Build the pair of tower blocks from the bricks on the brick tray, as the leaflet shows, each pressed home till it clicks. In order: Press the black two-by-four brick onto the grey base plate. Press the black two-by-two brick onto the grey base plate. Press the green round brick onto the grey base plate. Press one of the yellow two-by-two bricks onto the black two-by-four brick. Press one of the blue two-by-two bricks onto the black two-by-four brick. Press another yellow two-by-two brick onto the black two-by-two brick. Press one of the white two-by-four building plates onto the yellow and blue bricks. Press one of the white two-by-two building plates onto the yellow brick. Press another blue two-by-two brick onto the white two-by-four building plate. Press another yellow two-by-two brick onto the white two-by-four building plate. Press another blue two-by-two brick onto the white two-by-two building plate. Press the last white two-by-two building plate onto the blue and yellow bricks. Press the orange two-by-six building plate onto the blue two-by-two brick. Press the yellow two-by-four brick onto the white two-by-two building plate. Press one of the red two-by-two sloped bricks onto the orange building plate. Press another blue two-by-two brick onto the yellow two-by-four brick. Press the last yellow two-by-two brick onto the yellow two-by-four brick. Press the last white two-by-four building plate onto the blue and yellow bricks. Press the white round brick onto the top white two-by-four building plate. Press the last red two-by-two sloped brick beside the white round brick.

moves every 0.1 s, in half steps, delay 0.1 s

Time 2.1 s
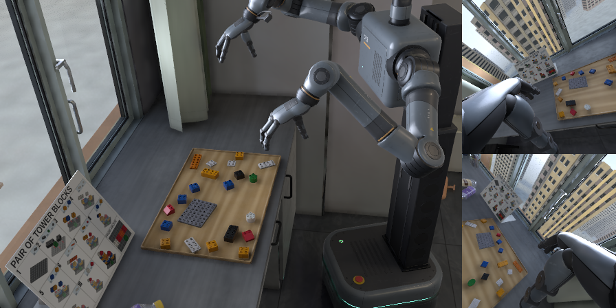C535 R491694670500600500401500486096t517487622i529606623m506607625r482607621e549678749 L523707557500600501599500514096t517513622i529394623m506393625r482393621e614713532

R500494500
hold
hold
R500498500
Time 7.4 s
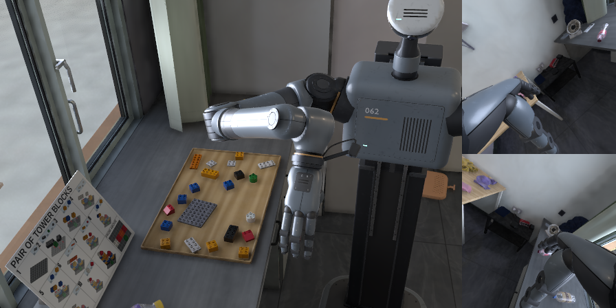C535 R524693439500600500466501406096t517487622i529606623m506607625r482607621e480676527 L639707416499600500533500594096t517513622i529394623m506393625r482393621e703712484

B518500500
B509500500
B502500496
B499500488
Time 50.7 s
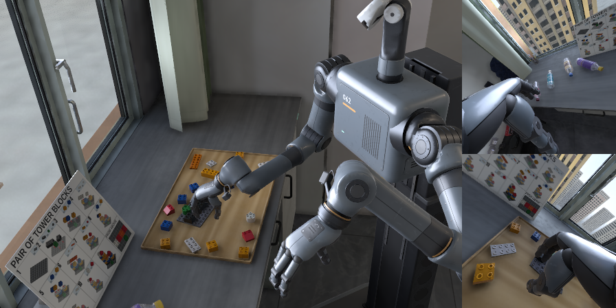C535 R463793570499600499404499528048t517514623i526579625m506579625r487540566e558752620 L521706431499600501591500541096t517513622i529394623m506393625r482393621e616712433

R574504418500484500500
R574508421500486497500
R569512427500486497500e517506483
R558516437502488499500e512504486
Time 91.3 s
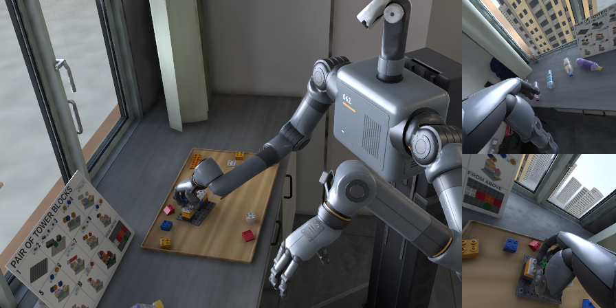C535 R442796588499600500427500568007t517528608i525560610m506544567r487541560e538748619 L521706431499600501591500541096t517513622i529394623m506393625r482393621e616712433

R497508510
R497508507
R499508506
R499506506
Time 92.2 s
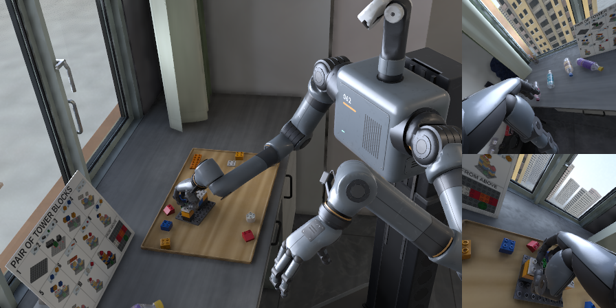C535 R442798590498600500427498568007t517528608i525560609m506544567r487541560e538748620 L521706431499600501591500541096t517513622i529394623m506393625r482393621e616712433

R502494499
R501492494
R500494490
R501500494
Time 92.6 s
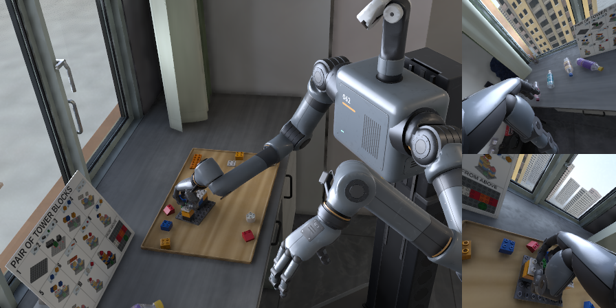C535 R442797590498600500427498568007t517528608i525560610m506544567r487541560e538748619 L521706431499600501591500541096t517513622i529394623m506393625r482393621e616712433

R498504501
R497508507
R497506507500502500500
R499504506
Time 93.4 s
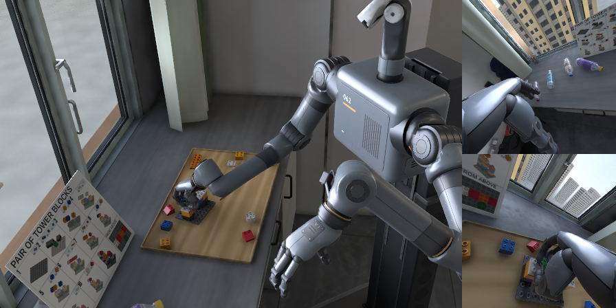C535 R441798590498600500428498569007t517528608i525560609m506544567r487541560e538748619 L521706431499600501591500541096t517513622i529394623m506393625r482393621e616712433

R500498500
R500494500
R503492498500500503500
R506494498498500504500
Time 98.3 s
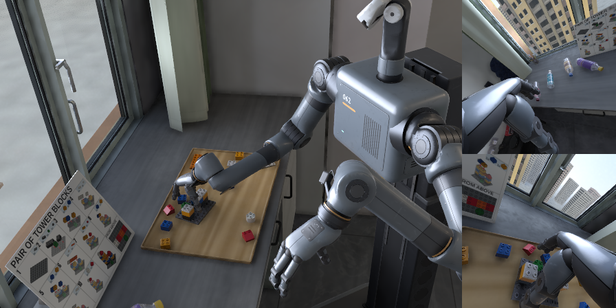C535 R442792591497600499428498569096t517487622i529602625m506607624r487540566e539747621 L521706431499600501591500541096t517513622i529394623m506393625r482393621e616712433

R497492510500492500500t500508502i500501500m500498500
R493484517500484500500t500512502i500495500m500492500
R488482528500476500500i499489500m500487500
R487486534502470499500t500511500i499489500m500487500
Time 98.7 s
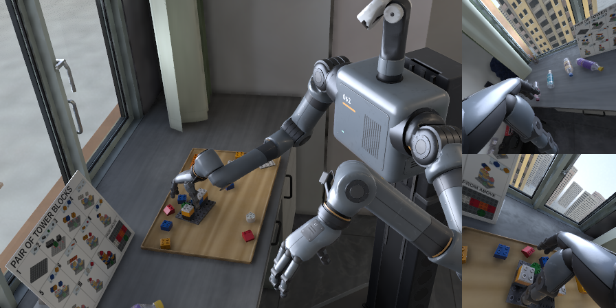C535 R440790594497600499421498561083t517497624i528596625m506599624r487540566e539746626 L521706431499600501591500541096t517513622i529394623m506393625r482393621e616712433

R486492539502466499500t499511499i499490499m500488500
R483492539500464500500t499511500i499489500m500488501
R483498539502464499500i499490500m500488500e502472552
R483500539502464499500t500506500i500495500m500495500
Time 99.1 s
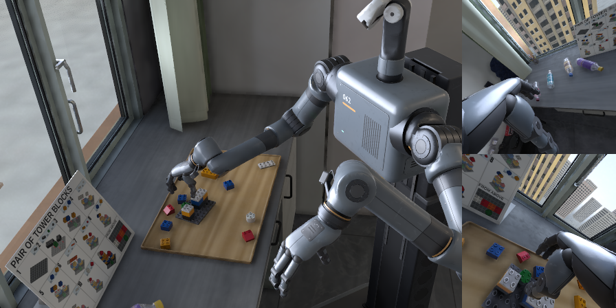C535 R437789603498600500408499538056t516510624i527582625m506583625r487540566e540741636 L521706431499600501591500541096t517513622i529394623m506393625r482393621e616712433

R484508540502464499500i500497500m500496500
R485512538500466500500t500503500
R485520535500468500500t500503500i500497500m500497500
R487528531500472500500t500501500i500499500m500499500
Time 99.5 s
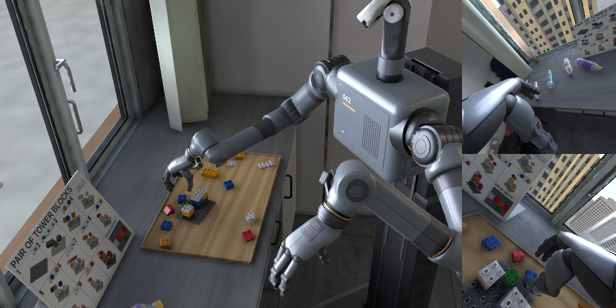C535 R433791611499600500401499513048t517514624i526579625m506579625r487540566e540735644 L521706431499600501591500541096t517513622i529394623m506393625r482393621e616712433

R491536521500480500500
R495538513500490500500i500501500
R497524507500496500500
hold
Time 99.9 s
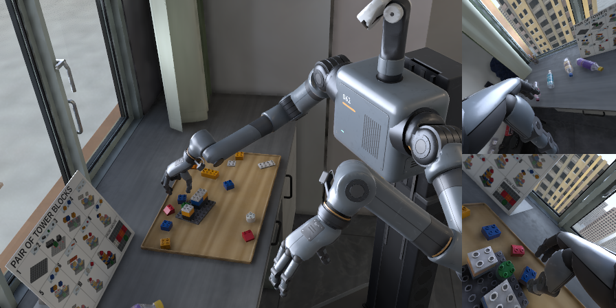C535 R432798614500600500400500503048t517514624i526579625m506579625r487540566e539734645 L521706431499600501591500541096t517513622i529394623m506393625r482393621e616712433

hold
R502500499
R500504500
R500512500
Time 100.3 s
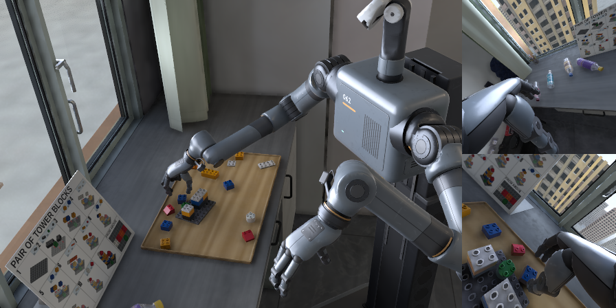C535 R432799614500600500400500503048t517514624i526579625m506579625r487540566e539734645 L521706431499600501591500541096t517513622i529394623m506393625r482393621e616712433

R502522499
R504528499
R502526499
R493516500
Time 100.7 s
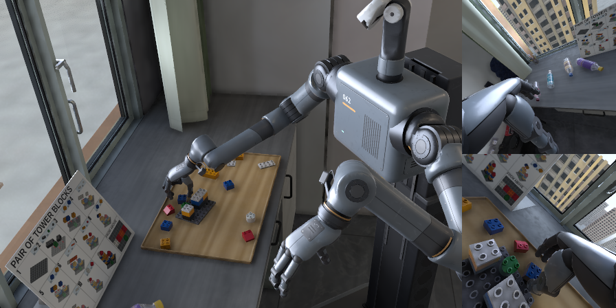C535 R433804614500600500400500503048t517514624i526579625m506579625r487540566e540736643 L521706431499600501591500541096t517513622i529394623m506393625r482393621e616712433

R488508501
R487504502
R486504500
R483502500
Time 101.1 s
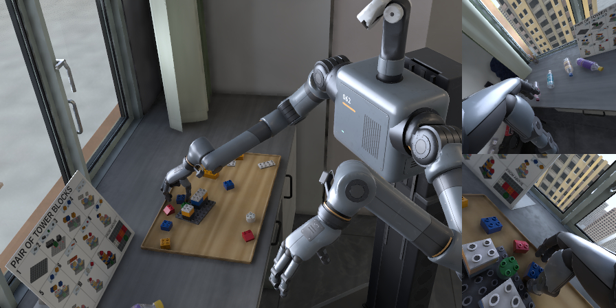C535 R430805614500600500400500503048t517514624i526579625m506579625r487540566e537736641 L521706431499600501591500541096t517513622i529394623m506393625r482393621e616712433

R481500501
R490494500
R503488500
R510482500
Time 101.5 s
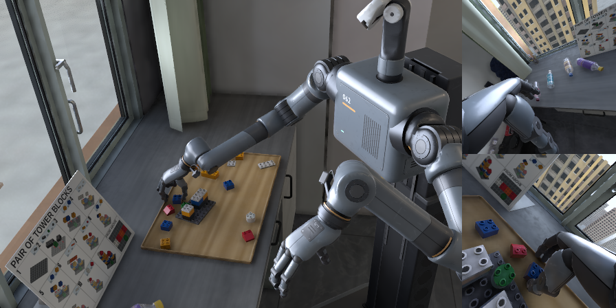C535 R428804614500600500400500503048t517514624i526579625m506579625r487540566e535736641 L521706431499600501591500541096t517513622i529394623m506393625r482393621e616712433

R510476500
R504482499
hold
hold
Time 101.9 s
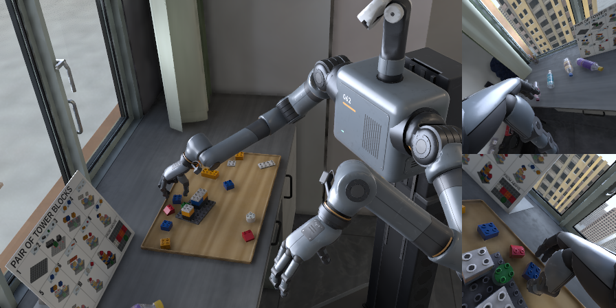C535 R429801614500600500400500503048t517514624i526579625m506579625r487540566e537735642 L521706431499600501591500541096t517513622i529394623m506393625r482393621e616712433

hold
hold
R501508502500506500500t500505500i500495500m500495500
R501516502500510500500
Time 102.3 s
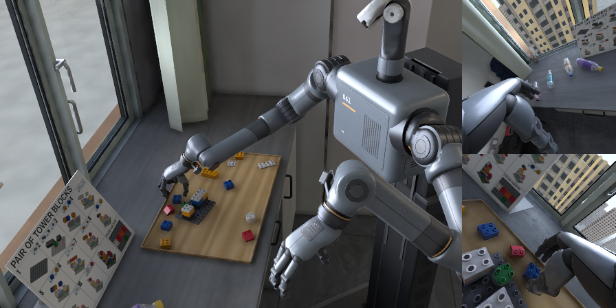C535 R429802614500600500400500505046t517515624i526578625m506578625r487540566e537736642 L521706431499600501591500541096t517513622i529394623m506393625r482393621e616712433

R500522500t500505500i500495500m500495500
R500520500t500504500i500495500m500495500
R500514500t500504500i500495500m500495500
R500510500500502500500t500504500i499495500m500495500
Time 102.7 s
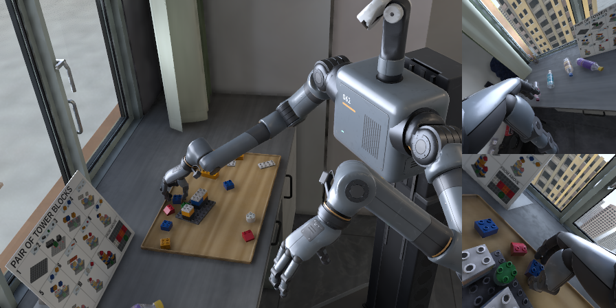C535 R429806615500600500400500508033t517521624i526571625m506571625r487540566e537737640 L521706431499600501591500541096t517513622i529394623m506393625r482393621e616712433

Rt500504500i499495500m500495500
Rt500504500i499495500m500494500
Rt500505499i500497499m500497499
R501496502t502519495i499492497m500492496r500500498
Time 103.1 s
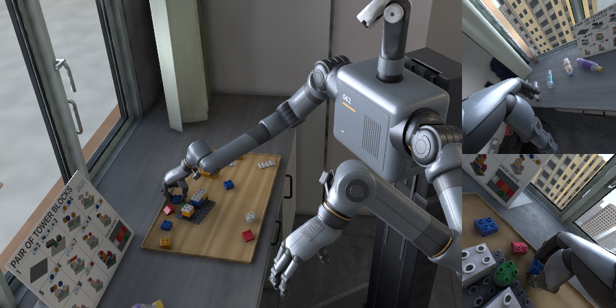C535 R429806614500600500400500508028t517522624i525567625m506567625r487540566e537738639 L521706431499600501591500541096t517513622i529394623m506393625r482393621e616712433

R503478500t503531489i499486495m500487493r500500497
R504456499500502500500t504534487i499484495m500484493r500500497
R519436496500508500500t504534487i499483494r500500497e516488526
R539428492500516500500t504533488i499482495r500500497e530492528
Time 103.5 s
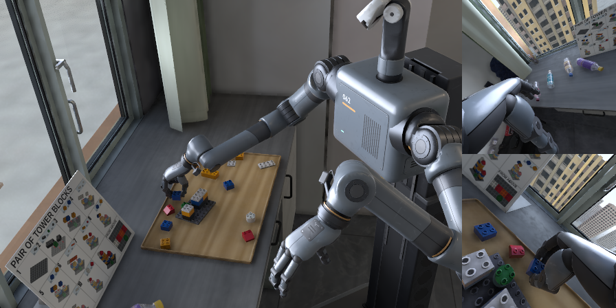C535 R431798614500600500401500511025t517525623i525567624m506567624r487540563e539736643 L521706431499600501591500541096t517513622i529394623m506393625r482393621e616712433

R557434487500526500500m500483493r500500497e540504518
R569444483499532498500r500500497
R573462483499534498500
R570478485500534497500r500501498
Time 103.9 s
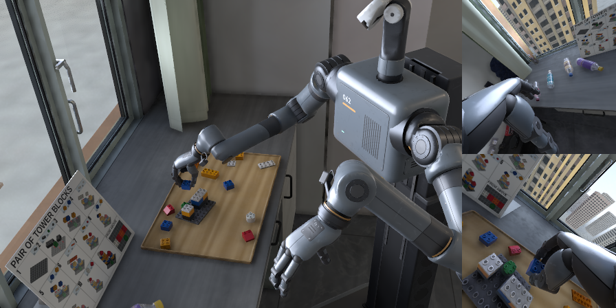C535 R444786611499600500405499532025t517525623i525567625m506567624r487540559e548738645 L521706431499600501591500541096t517513622i529394623m506393625r482393621e616712433

R560500485500528497500
R545518488500522500500
R523528498r500501498
R503526508
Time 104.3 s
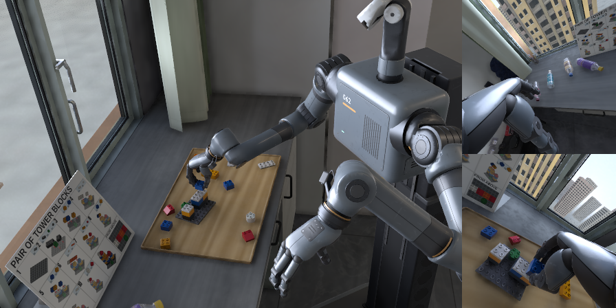C535 R454788609499600500412499547025t517525623i525567625m506567624r487541558e555742642 L521706431499600501591500541096t517513622i529394623m506393625r482393621e616712433

R496518508500500497500
hold
hold
hold
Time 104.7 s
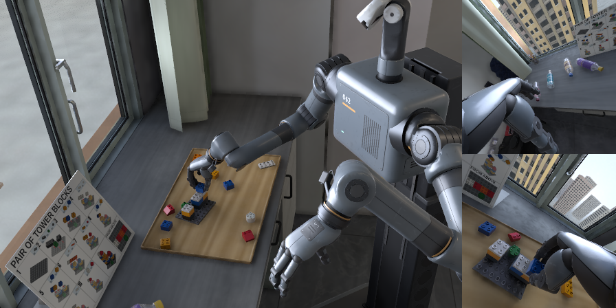C535 R453790610500600500412500547025t517525623i525567625m506567624r487542556e554742642 L521706431499600501591500541096t517513622i529394623m506393625r482393621e616712433

R500502503497500502500
R499506506496498505500
R497508507496498505500
R497508507
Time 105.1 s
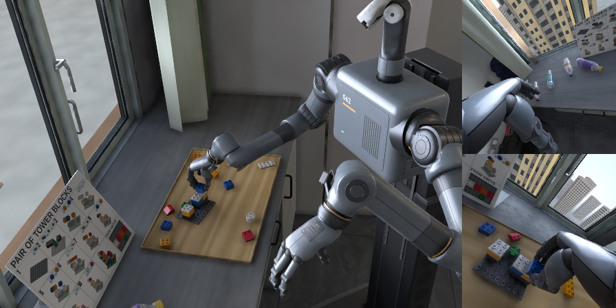C535 R453791611498600498411499546025t517525623i525567625m506567624r487542556e556742642 L521706431499600501591500541096t517513622i529394623m506393625r482393621e616712433

R496506505
R496506505
hold
hold
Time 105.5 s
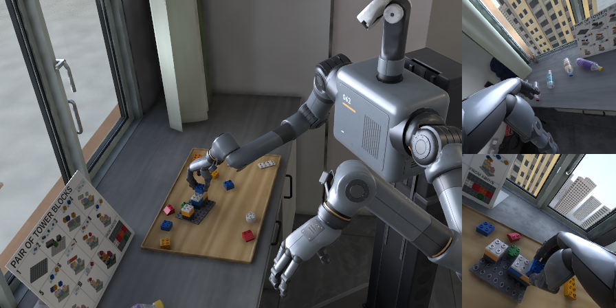C535 R452792612497600498411499546025t516525623i525567625m506567624r487542556e556742642 L521706431499600501591500541096t517513622i529394623m506393625r482393621e616712433

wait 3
R500502500
hold
hold
R500502497
R502502496
R504508495
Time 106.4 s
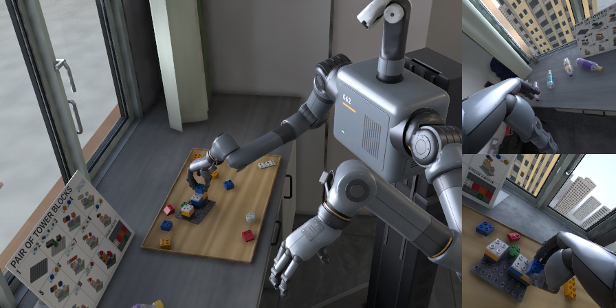C535 R452793611497600498411499546025t516525623i525567625m506567624r487542556e556742642 L521706431499600501591500541096t517513622i529394623m506393625r482393621e616712433

R505514497
R504522499
R506528501
hold
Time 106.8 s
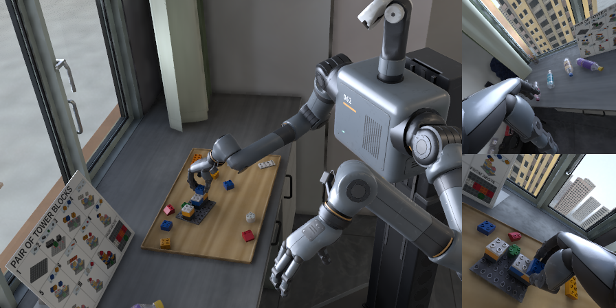C535 R453794611496600498411498546025t516525623i525567625m506567624r487542556e556742642 L521706430499600501591500541096t517513622i529394623m506393625r482393621e616712433

R504522502
Re500498503
hold
hold
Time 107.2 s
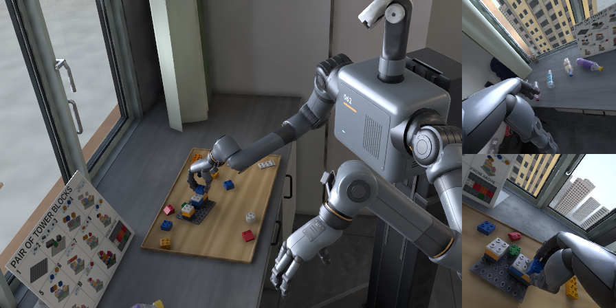C535 R452794611496600498411497546025t516525623i525567625m506567624r487542556e556742642 L521706430499600501591501541096t517513622i529394623m506393625r482393621e616712433

R503514500t503526492i499487496m500487495r500501500
R502506499t501509498i500495499m500495499r500501500
R500502500t500499500i500501500m500501500r500499500
R499500498t500499500i500501500r500499500
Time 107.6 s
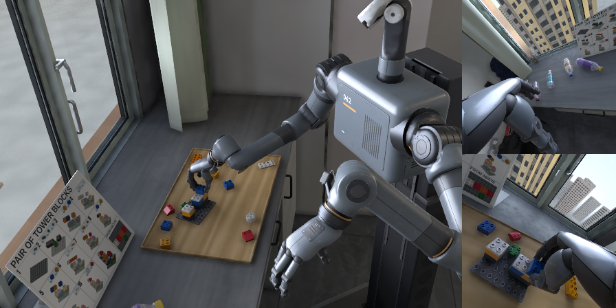C535 R452794611497600498411498546027t516523623i525568625m506568624r486543556e556742642 L521706431499600501591500541096t517513622i529394623m506393625r482393621e616712433

Rt500499500i500502500m500502500
R500496497t500499500i500502500m500502500
R497480492500498500500t500495500i501506500m500505500r500500502
R490466483500494500500t500491500i501510500m500510500r500499505
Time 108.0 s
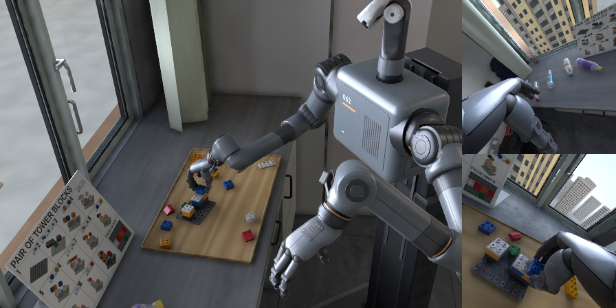C535 R452792610498600498411499545033t516521623i526571625m506571624r487542557e556742642 L521706431499600501591500541096t517513622i529394623m506393625r482393621e616712433

R475472454502486499500i501508500m500508500r500499507
R463486426502478499500t501496500r500499506
R453498409502472499500r500499505
R449506404502470499500e431500465
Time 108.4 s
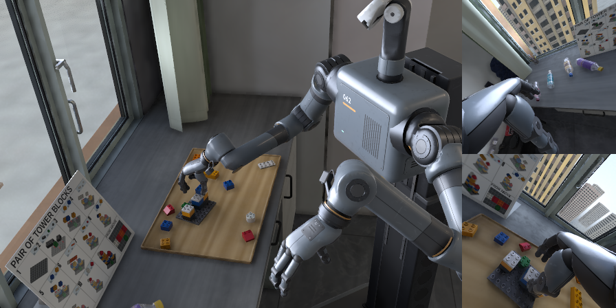C535 R445788596499600498405499532048t517514623i526579625m506579625r487540565e545742638 L521706431499600501591500541096t517513622i529394623m506393625r482393621e616712433

R451510403500470500500r500500502e434498461
R452510404500470500500
R453514406500470500500
R452518407501472502500
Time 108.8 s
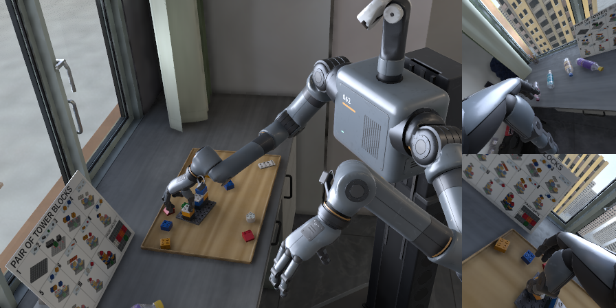C535 R434791576500600499400500510048t517514623i526579625m506579625r487540566e531742628 L521706431499600500591500541096t517513622i529394623m506393625r482393621e616712433

R456522416501474502500
R463524426500478500500
R474528445500484500500
R483530465500490500500
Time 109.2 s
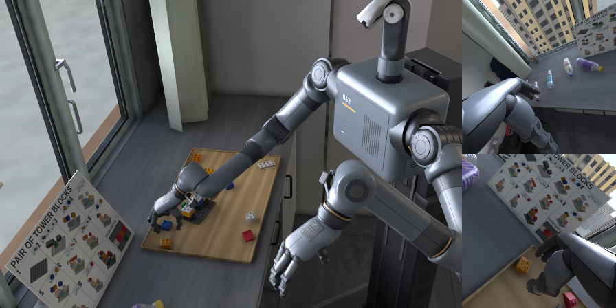C535 R426796560500600500400500493048t517514623i526579625m506579625r487540566e522740616 L521706430499600501591500541096t517513622i529394623m506393625r482393621e616712433

R493520483498494501500
hold
hold
hold
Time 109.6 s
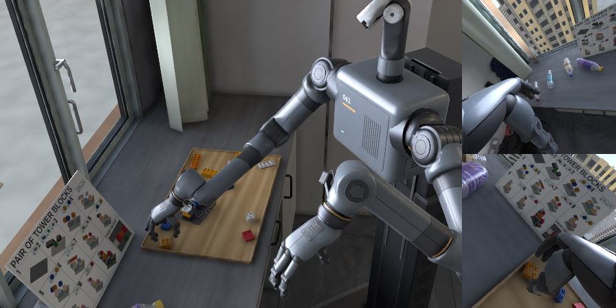C535 R425799558500600500400500491048t517514623i526579625m506579625r487540566e521740614 L521706431499600501591500541096t517513622i529394623m506393625r482393621e616712433

R498512501
R498524501
R500528500
R500524500
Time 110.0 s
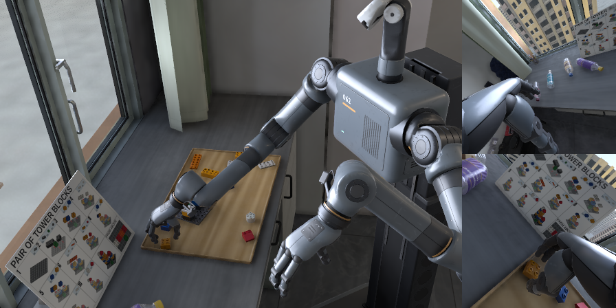C535 R425803558500600500400500491048t517514623i526579625m506579625r487540566e521741613 L521706431499600501591500541096t517513622i529394623m506393625r482393621e616712433

R506516501500502500500
R513508501
R514506502
R513504501
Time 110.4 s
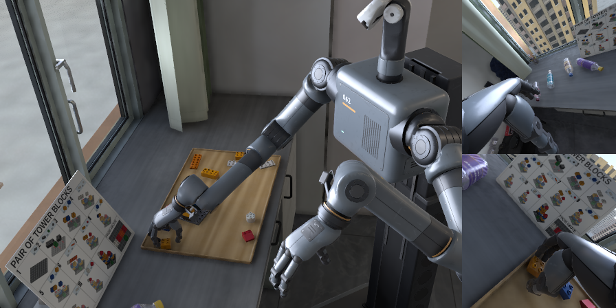C535 R427805558500600500400500492048t517514623i526579625m506579625r487540566e523742613 L521706431499600501591500541096t517513622i529394623m506393625r482393621e616712433

R518504502
R527502503
R530500504e515504521
R527498503
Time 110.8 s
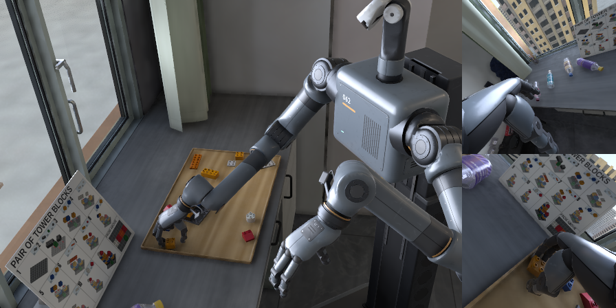C535 R432806558500600500400500492048t517514623i526579625m506579625r487540566e526743616 L521706431499600501591500541096t517513622i529394623m506393625r482393621e616712433

R511494502
R497490500
R490480500
R492476499
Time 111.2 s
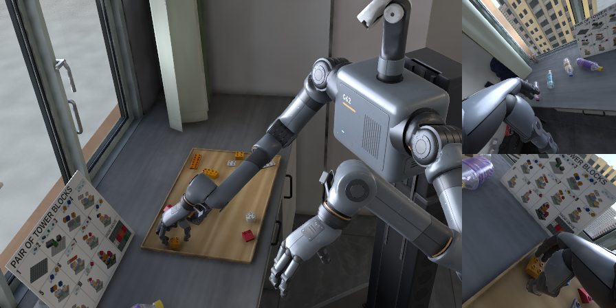C535 R432803559500600500400500492048t517514623i526579625m506579625r487540566e526743618 L521706431499600501591500541096t517513622i529394623m506393625r482393621e616712433

R496482501
hold
hold
hold
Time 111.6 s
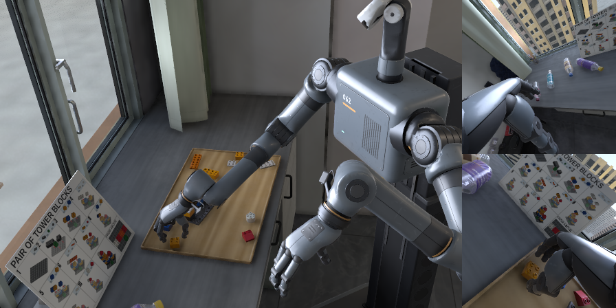C535 R432801559500600500400500492048t517514623i526579625m506579625r487540566e525742618 L521706431499600501591500541096t517513622i529394623m506393625r482393621e616712433

R499510498500502500500t500503500i500497500m500497500
R498520497500506500500t500505500i499494500m500495500
R498522497t500505500m500495500
R499518498500502500500t500504500i499494500m500495500
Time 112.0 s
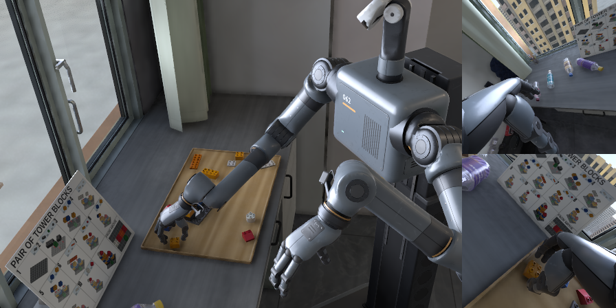C535 R432804558500600500400500494040t517518623i526574625m506574624r487540566e526743616 L521706431499600501591500541096t517513622i529394623m506393625r482393621e616712433

R500514500t500504500i499494500m500495500
R500508500t500504500i499494500m500495500
R498504501t500504500i499494500m500495500
Rt500504500i499494500m500495500
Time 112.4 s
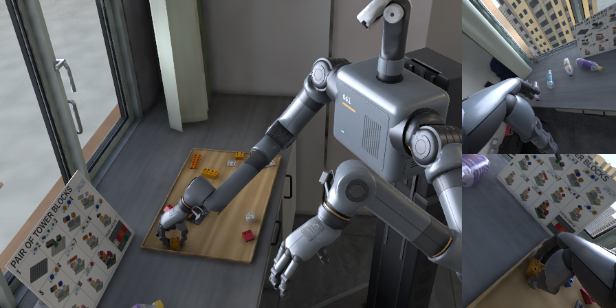C535 R431806558500600500400500495029t517522624i525568625m506568625r487540566e526743615 L521706431499600501591500541096t517513622i529394623m506393625r482393621e616712433

R500500500t500499500i500499499m500495500
R501496502t500507499i500495499m500497499
R502478503t502521495i499489497m500493497r500500498
R503456508500504500500t503534489i499484495m500488494r500500497
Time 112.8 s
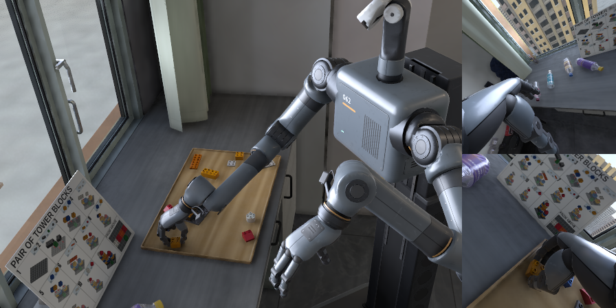C535 R431805558500600500400500495027t517522624i525565625m506566625r487540566e526743616 L521706431499600501591500541096t517513622i529394623m506393625r482393621e616712433

R512442528500512500500t504535487i499482493m500486493r500500497
R524440552500518500500t504535487i498480493m500484493r500500497
R531446571500526500500r500500497
R534456583499532498500r500500497
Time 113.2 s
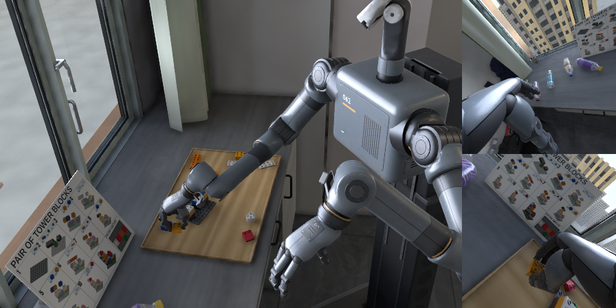C535 R436792568499600500400499508025t517524623i525565625m506566624r487540562e531743623 L521706431499600501591500541096t517513622i529394623m506393625r482393621e616712433

R537468591500534497500r500500497e541500547
R538476596502534499500e545498547
R538484593502534499500r500501497e546500538
R538490588502534499500e546500531
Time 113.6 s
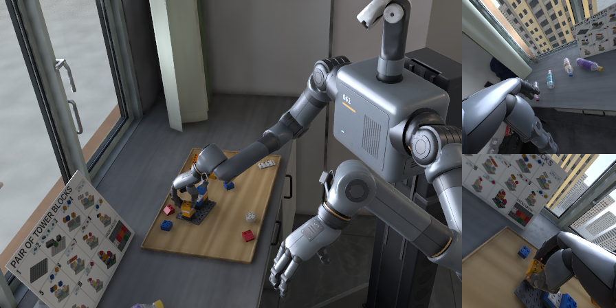C535 R444787588500600500405500532025t517524623i525565625m506566624r487541559e541743633 L521706431499600501591500541096t517513622i529394623m506393625r482393621e616712433

R531500576500530500500
R523512560500522500500r500501499
R509522540502512499500
R498526521
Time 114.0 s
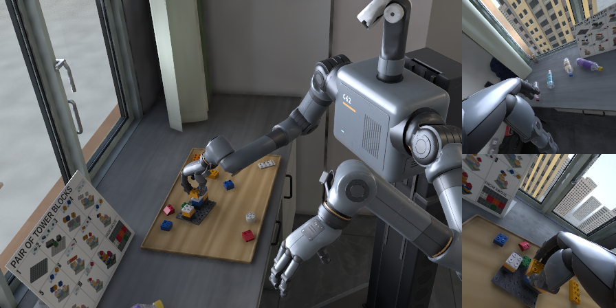C535 R449788601500600500412500547025t517524623i525565625m506566624r487542557e548743637 L521706431499600501591500541096t517513622i529394623m506393625r482393621e616712433

R496520508
hold
hold
hold
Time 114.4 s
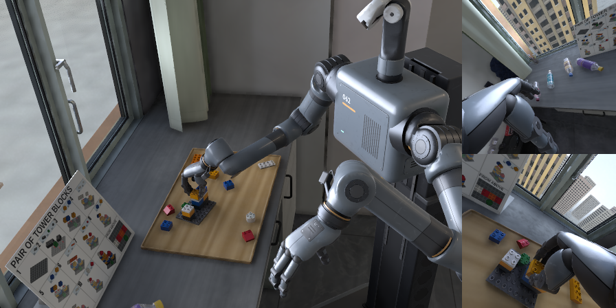C535 R448791602500600500412500547025t517524623i525565625m506566624r487542557e548744636 L521706431499600501591500541096t517513622i529394623m506393625r482393621e616712433

hold
R502500503497504502500
R506502508493506505500
R505504511
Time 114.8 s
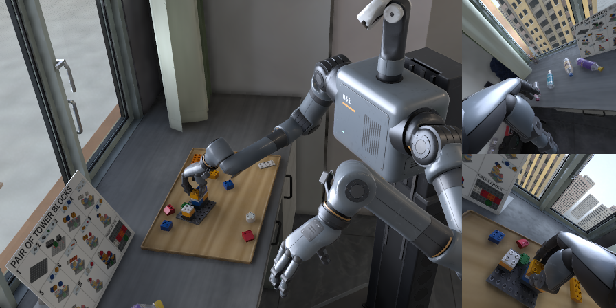C535 R449791602498600498413499549025t517524623i525565625m506566624r487542557e550744637 L521706431499600501591500541096t517513622i529394623m506393625r482393621e616712433

R501506509
R497508507
R496508505
hold
